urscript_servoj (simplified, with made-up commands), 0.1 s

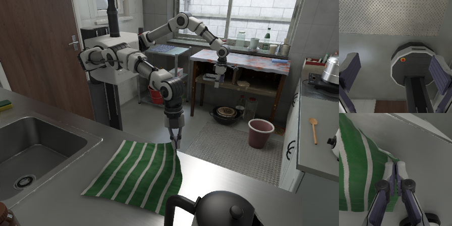R joints 112 20 35 -8 -68 -133, 739 -481 79, 13 -5 -99, 89 45 9, 1. L joints 123 0 68 0 -54 0, 680 248 46, 0 0 -100, 0 -100 0, 96. Torso joints 643. Camera 1020 -1051 582, -41 76 -50, 88 48 1
right: servoj([1.9476, 0.3460, 0.6061, -0.1418, -1.1806, -2.3169])
right: rq_move(251)
left: servoj([2.1452, 0.0005, 1.1919, -0.0006, -0.9492, -0.0004])
left: rq_move(0)
set_torso([0.643])

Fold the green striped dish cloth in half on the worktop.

right: servoj([2.0133, 0.3907, 0.5961, -0.1873, -1.2701, -2.2372])
right: rq_move(255)
left: servoj([2.1440, 0.0000, 1.1902, -0.0009, -0.9497, 0.0001])
